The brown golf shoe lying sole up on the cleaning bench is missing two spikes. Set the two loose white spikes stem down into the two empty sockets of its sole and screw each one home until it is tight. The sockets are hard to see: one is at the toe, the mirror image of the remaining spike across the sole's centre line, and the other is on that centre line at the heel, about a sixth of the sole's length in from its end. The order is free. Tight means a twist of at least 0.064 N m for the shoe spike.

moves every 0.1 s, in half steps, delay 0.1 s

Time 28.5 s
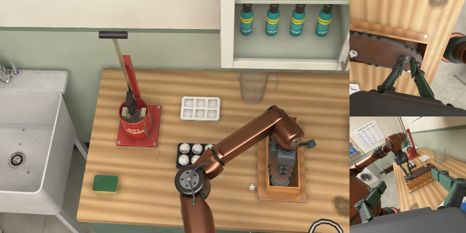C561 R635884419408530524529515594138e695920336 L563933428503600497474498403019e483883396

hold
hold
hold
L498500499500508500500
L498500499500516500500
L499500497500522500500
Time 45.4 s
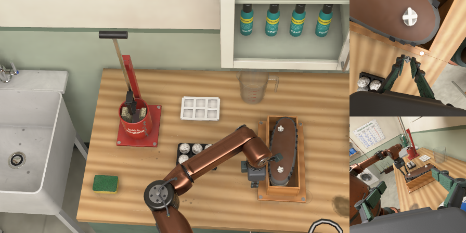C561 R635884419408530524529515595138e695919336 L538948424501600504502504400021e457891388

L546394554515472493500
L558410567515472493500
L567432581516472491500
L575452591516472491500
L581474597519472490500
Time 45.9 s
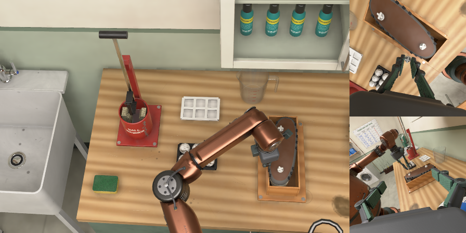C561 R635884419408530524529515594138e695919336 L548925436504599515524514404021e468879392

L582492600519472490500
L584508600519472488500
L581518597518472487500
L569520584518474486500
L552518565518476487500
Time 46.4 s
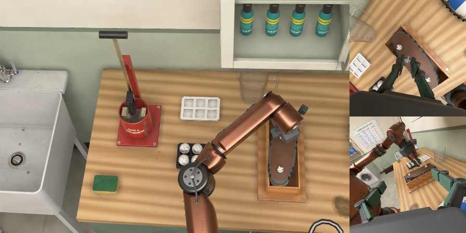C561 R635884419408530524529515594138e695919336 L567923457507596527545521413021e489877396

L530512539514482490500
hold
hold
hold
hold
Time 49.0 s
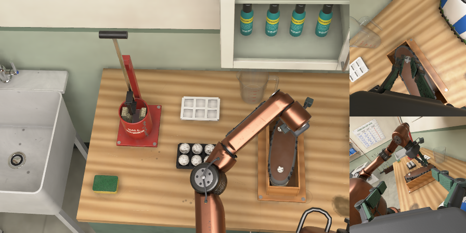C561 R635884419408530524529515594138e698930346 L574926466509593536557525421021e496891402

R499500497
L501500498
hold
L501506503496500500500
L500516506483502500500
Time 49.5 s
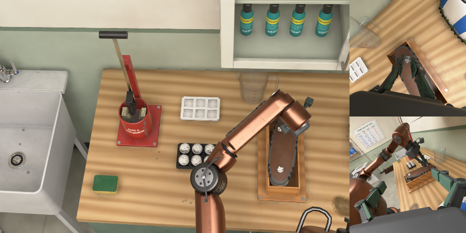C561 R635884419408530524529515594138e698930346 L575926466509593536557525421021e496891402

L503528510470502501500
L503534514463502503500
L504530512463502503500
L502520507469502503500
L500512506473502503500
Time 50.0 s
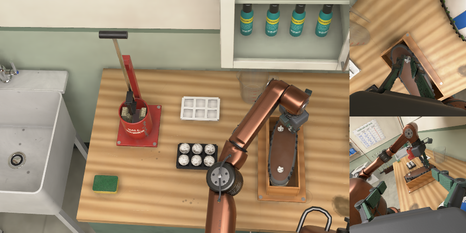C561 R635884419408530524529515594138e698930346 L575931469508599512555506417021e509891402

L499508504478500502500
L499504502487500501500
hold
hold
hold
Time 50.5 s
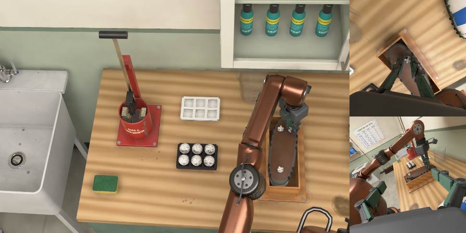C561 R635884419408530524529515595138e698930346 L575933469507600500554496416021e527887397

hold
L500504500
L498506499
L498508499
L498506499500506500500
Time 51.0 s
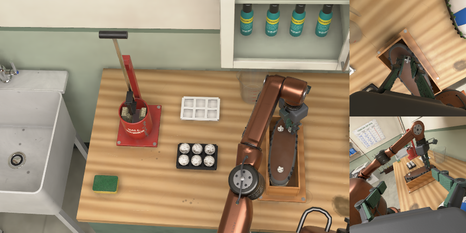C561 R635884419408530524529515594138e698930346 L575934469506600500555496416021e527888397

L501504498502544501500
L501504498504586500500
L499504497506616500500
L499504497507624498500
L499502497509626499500
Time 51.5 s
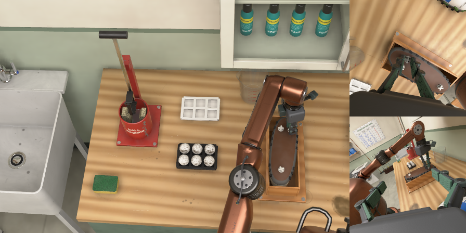C561 R635884419408530524529515594138e698930346 L575934469507600499507499400021e527888397

L498502499509628499500
L498502499509628499500
L498502499509622499500
L501500498506586500500
L498498499504544500511
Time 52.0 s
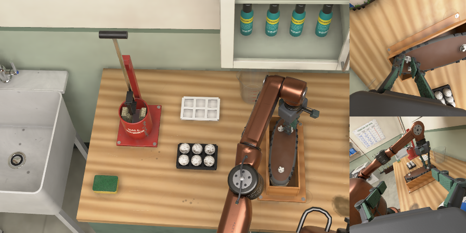C561 R635884419408530524529515594138e698930346 L575934469507600499423505437021e526888398

hold
hold
hold
L500500500498492499500
L500500500496456500500
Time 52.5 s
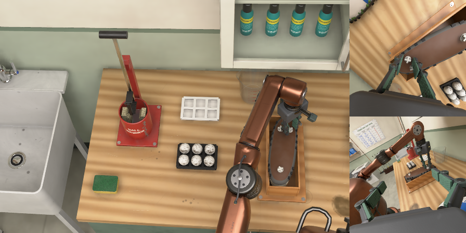C561 R635884419408530524529515595138e698930346 L575934469507600500416506445032e525888398

L501500498493414502500
L501498498493386502500
L500498500493376502500
L499498502493374502500
L499500502491372501500
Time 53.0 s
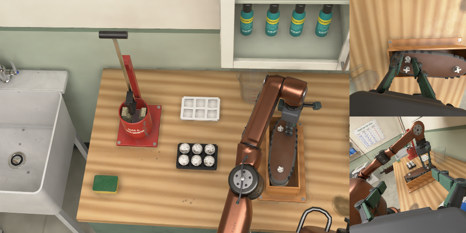C561 R635884419408530524529515594138e698930346 L575934469506600499472501404032e526888398

L500498500492372499500
L499498502494380500500
L497500501496418500500
L498500499497458501500
L501498498
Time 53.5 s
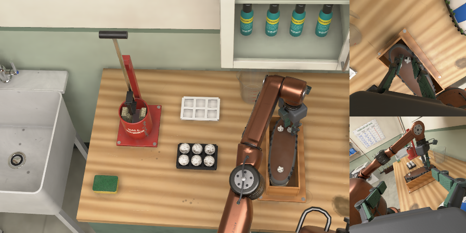C561 R635884419408530524529515594138e698930346 L575934470507600499553496415032e527888397

hold
hold
L500500500500502500468
hold
hold
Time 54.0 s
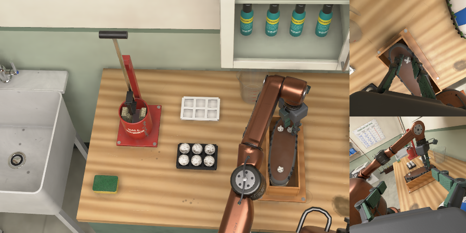C561 R635884419408530524529515594138e698930346 L575934470506600499555496416030e528887397

hold
hold
hold
L499500497500506500500
L499500497503542499500
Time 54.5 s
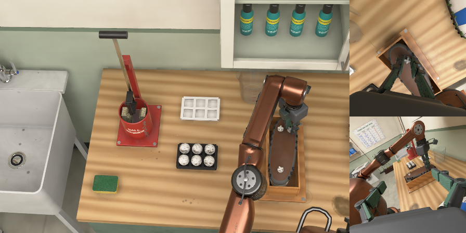C561 R635884419408530524529515595138e698930346 L575934470506600499554496416021e529887397

L499500497505582498500
L499500497507612498500
L499500497509620499500
L499498497509622499500
L498498499509624499500
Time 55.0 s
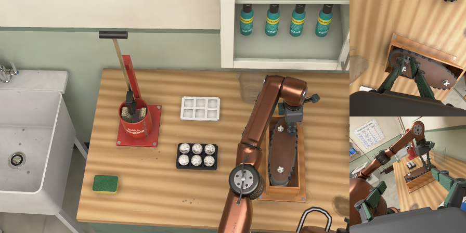C561 R635884419408530524529515594138e698930346 L575934469507600499489500401021e527888397

L498500499509624499500
L500500500509616499500
L500500500506580500500
L498498499504540501500
L500498500502512501500
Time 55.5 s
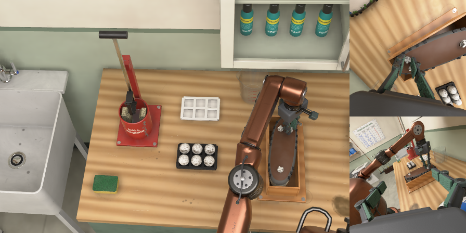C561 R635884419408530524529515595138e698930346 L575934469507600499421505439021e526888398

hold
hold
hold
L498498499502508501500
L498498499502516501500
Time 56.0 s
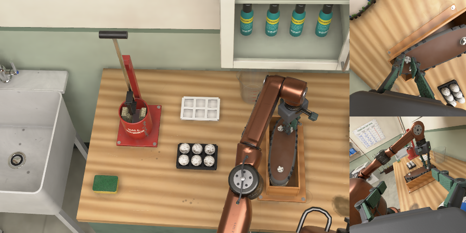C561 R635884419408530524529515594138e698930346 L575934469507600499419505441021e526888398

L498498499502522501500
L498500499501524498500
L498498499503524499500
L498500499502524501500
L498500499502524501500
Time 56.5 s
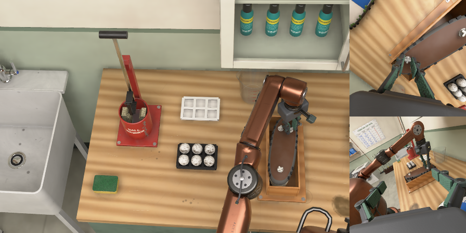C561 R635884419408530524529515594138e698930346 L575934469507600499411506455021e525888398

L498500499502524501500
L498500499500520500500
L498500499500514500500
L499500497500510500500
L499500497502508501500
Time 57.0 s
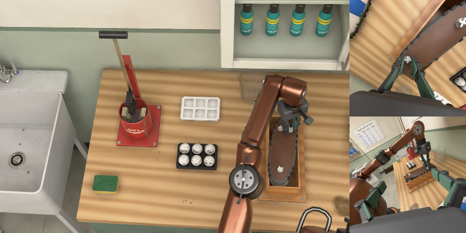C561 R635884419408530524529515594138e698930346 L575934469507600499405506468022e526888397

L498500499500508500500
L498500499500510500500
L498500499500514500500
L498500499503518499500
L498500499503518499500
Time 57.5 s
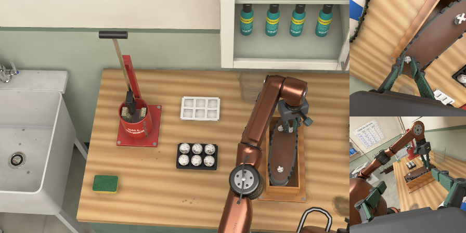C561 R635884419408530524529515595138e698930346 L575934469506600499403506475022e526888397

L498498499503514499500
L500498500500510500500
L500498500500508500500
L500498500500508500500
L500498500502508501500
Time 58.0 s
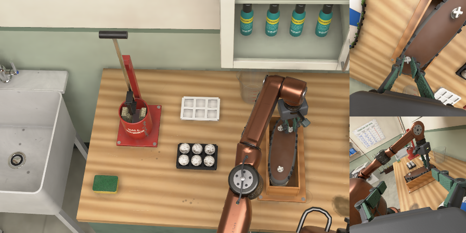C561 R635884419408530524529515595138e698930346 L575934469507600499402506484021e526888398

hold
L498498499
hold
hold
hold
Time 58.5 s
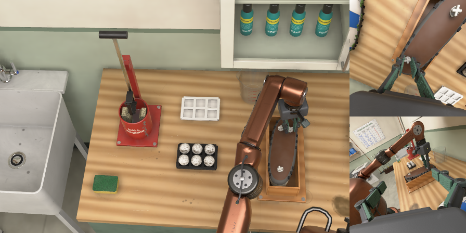C561 R635884419408530524529515594138e698930346 L575934469506600499401506487021e525888398

L498498499500500500510
L498498499500500500506
hold
hold
L501496498501500498500
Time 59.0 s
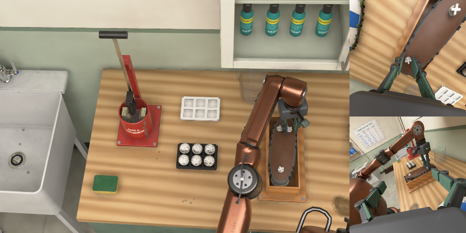C561 R635884419408530524529515594138e698930346 L575934469506600499401506486027e525888398

L499488497505500498500
L498484499
L496486499505500498500
hold
hold
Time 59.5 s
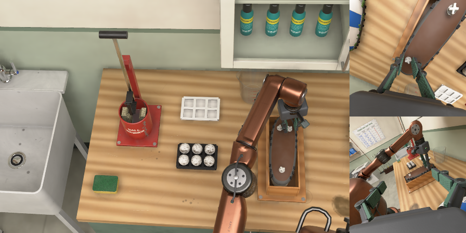C561 R635884419408530524529515595138e698930346 L575932469507600502401508487028e521888399

hold
hold
L500502500498490499500
L500506500498474499500
L500506500494438498500
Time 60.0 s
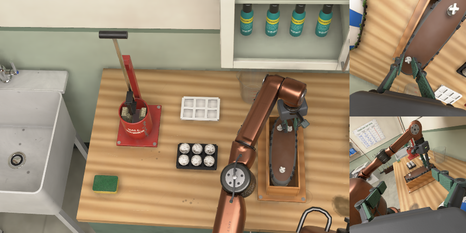C561 R635884419408530524529515594138e698930346 L575932469508600502402508484027e520888399

L501502498492406499500
L501500498490384498500
L503498497491378496504
L500500500493376497500
L496500500493384497500
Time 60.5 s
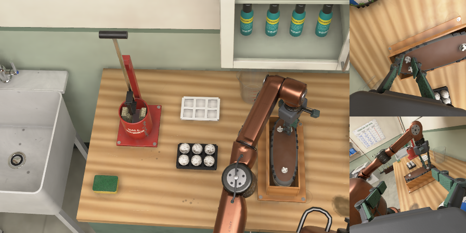C561 R635884419407529524529515594138e698930346 L575932469508600502440506420029e521888399

L496504505491418501500
L495506507492460503500
hold
hold
L498498499500500500500
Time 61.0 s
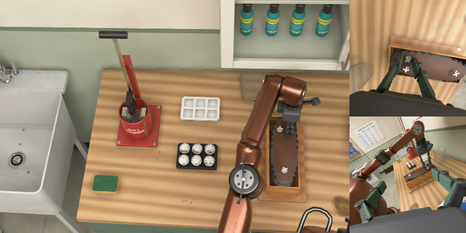C561 R635884419407529524529515594138e698930346 L574934470506600500481501402032e526888398

R498498499 L498498499
hold
hold
L499502497500506500496
L497504497500510500468
